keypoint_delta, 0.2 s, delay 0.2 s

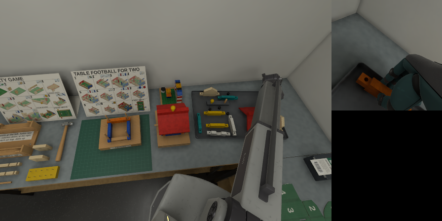R 712 861 613, 0 100 0, 100 0 -1, 13, tips 15 32 121, 23 60 122, 6 61 122, -8 30 73, -17 31 64. Base. Head 29 59. Camera 896, 0 86 52, 100 0 0

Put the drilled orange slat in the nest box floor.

R500493500513500501487500501t502519493i499490497m500491496r500499495l500500495 B500500500 E499500
